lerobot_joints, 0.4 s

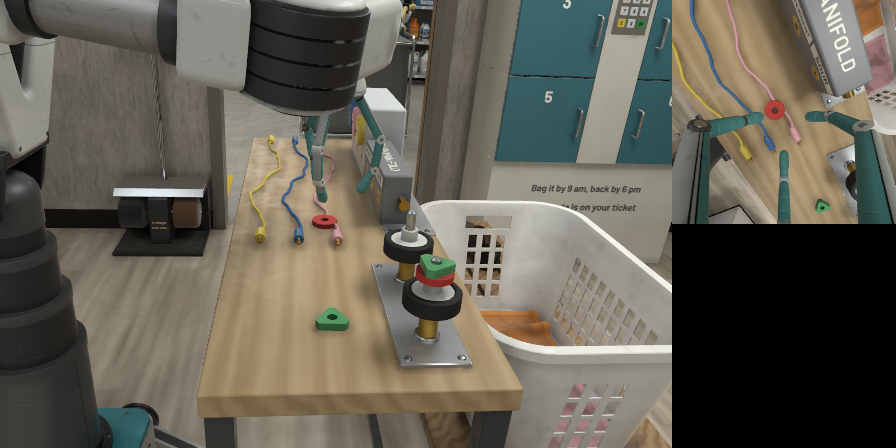R joints 86 14 -81 92 -99 97 -50, 481 89 76, 0 0 -100, 59 -81 0, 72, tips 0 -42 199, 37 22 199, -37 21 199. Torso joints 296. Camera 436 -739 379, 6 91 -41, 100 -4 4
{"j1.pos": 85.8, "j2.pos": 14.3, "j3.pos": -80.7, "j4.pos": 91.8, "j5.pos": -98.8, "j6.pos": 97.2, "j7.pos": -49.7, "grip.pos": 41, "thumb_x.pos": 0.0, "thumb_y.pos": -42.2, "thumb_z.pos": 199.0, "index_x.pos": 37.4, "index_y.pos": 21.9, "index_z.pos": 199.1, "middle_x.pos": -36.6, "middle_y.pos": 21.3, "middle_z.pos": 199.4, "t1.pos": 295.6}

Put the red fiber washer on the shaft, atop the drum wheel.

{"j1.pos": 83.6, "j2.pos": 11.5, "j3.pos": -82.6, "j4.pos": 91.0, "j5.pos": -101.1, "j6.pos": 95.1, "j7.pos": -48.4, "grip.pos": 42, "thumb_x.pos": 0.0, "thumb_y.pos": -42.5, "thumb_z.pos": 199.0, "index_x.pos": 37.6, "index_y.pos": 21.8, "index_z.pos": 199.1, "middle_x.pos": -36.9, "middle_y.pos": 21.4, "middle_z.pos": 199.4, "t1.pos": 295.7}
